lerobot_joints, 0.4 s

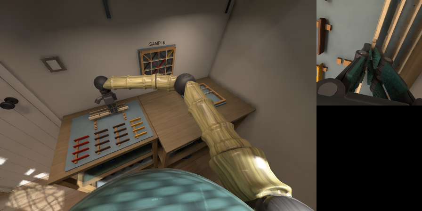R joints 89 2 86 82 89 86 -28, 706 267 881, 1 0 -100, 95 32 1, 5. Torso joints 607. Base. Camera 131 -7 1459, 71 -8 -70, -11 -99 0
{"j1.pos": 89.1, "j2.pos": 1.8, "j3.pos": 86.4, "j4.pos": 82.4, "j5.pos": 89.3, "j6.pos": 86.1, "j7.pos": -27.9, "grip.pos": 5, "t1.pos": 607.2, "forward.pos": 0.0, "left.pos": 0.0, "turn_left.pos": 0.0}

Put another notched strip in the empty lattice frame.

{"j1.pos": 90.8, "j2.pos": 11.2, "j3.pos": 87.1, "j4.pos": 90.0, "j5.pos": 90.7, "j6.pos": 87.1, "j7.pos": -29.8, "grip.pos": 0, "t1.pos": 608.5, "forward.pos": 0.0, "left.pos": 0.0, "turn_left.pos": 0.0}
